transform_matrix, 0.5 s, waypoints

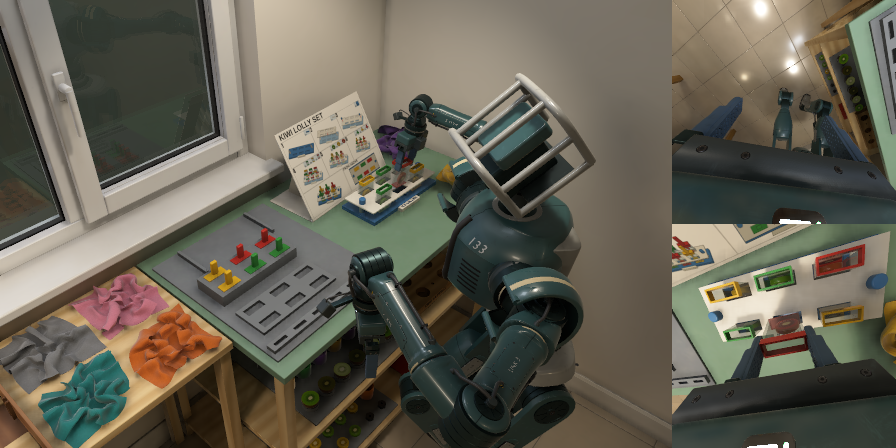R 138 -649 144, 17 0 -98, -72 -69 -12, 55. L 363 205 249, 0 0 -100, 0 -100 0, 110. Base. Camera 485 976 1136, -6 -80 -60, -100 7 0
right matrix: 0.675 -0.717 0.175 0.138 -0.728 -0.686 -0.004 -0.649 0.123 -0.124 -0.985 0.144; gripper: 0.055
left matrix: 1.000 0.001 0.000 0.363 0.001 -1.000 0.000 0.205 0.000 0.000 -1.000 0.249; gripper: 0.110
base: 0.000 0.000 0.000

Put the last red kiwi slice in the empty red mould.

right matrix: 0.686 -0.728 0.005 0.148 -0.728 -0.686 0.001 -0.649 0.002 -0.005 -1.000 0.138; gripper: 0.045
left matrix: 1.000 0.001 0.000 0.362 0.001 -1.000 0.000 0.206 0.000 0.000 -1.000 0.249
